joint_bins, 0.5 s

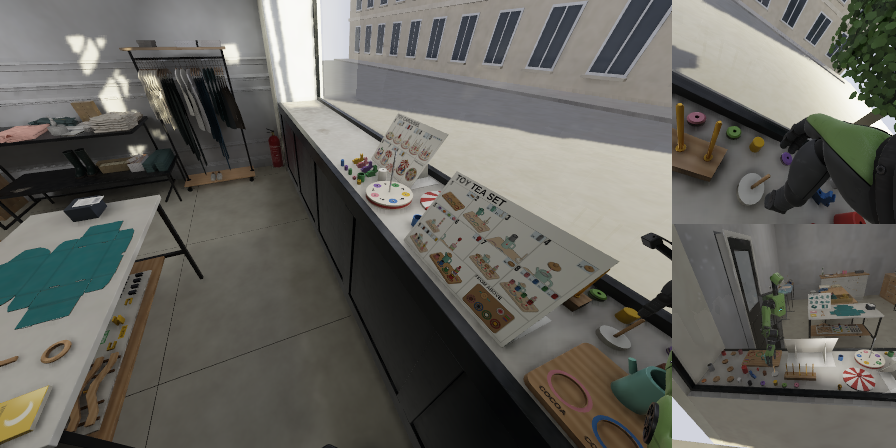R joints 52 36 62 -89 37, 613 -550 148, 0 0 -100, 48 -88 0, 68, tips 15 6 125, 24 88 126, 6 88 125, -10 40 66. Torso joints 749. Base. Camera 130 28 599, 73 26 -63, 34 -94 0

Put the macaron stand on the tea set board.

121 127 121 140 132 180 128 128 128 128 128 128 128 128 128 128 128 128 128 128 128 128
